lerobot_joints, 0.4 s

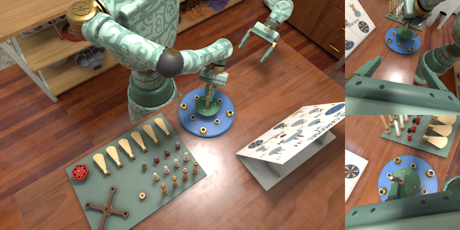R joints 88 -8 -117 79 -145 119 -59, 433 -27 889, 20 -54 -82, -94 -35 0, 13. L joints 49 59 -53 87 -86 86 70, 455 255 944, -6 -77 -63, -100 9 0, 110. Torso joints 362. Base. Camera 716 -517 1765, -35 33 -88, 75 66 -5
{"right_j1.pos": 88.3, "right_j2.pos": -8.1, "right_j3.pos": -116.6, "right_j4.pos": 78.6, "right_j5.pos": -145.1, "right_j6.pos": 118.9, "right_j7.pos": -59.4, "right_grip.pos": 12, "left_j1.pos": 48.7, "left_j2.pos": 58.7, "left_j3.pos": -53.3, "left_j4.pos": 86.9, "left_j5.pos": -86.3, "left_j6.pos": 86.2, "left_j7.pos": 70.3, "left_grip.pos": 100, "t1.pos": 362.4, "forward.pos": 0.0, "left.pos": 0.0, "turn_left.pos": 0.0}

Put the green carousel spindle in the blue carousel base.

{"right_j1.pos": 87.2, "right_j2.pos": -8.3, "right_j3.pos": -117.1, "right_j4.pos": 77.6, "right_j5.pos": -145.4, "right_j6.pos": 118.1, "right_j7.pos": -59.2, "right_grip.pos": 0, "left_j1.pos": 48.6, "left_j2.pos": 58.8, "left_j3.pos": -53.3, "left_j4.pos": 86.9, "left_j5.pos": -86.3, "left_j6.pos": 86.2, "left_j7.pos": 70.3, "left_grip.pos": 100, "t1.pos": 362.5, "forward.pos": 0.0, "left.pos": 0.0, "turn_left.pos": 0.0}
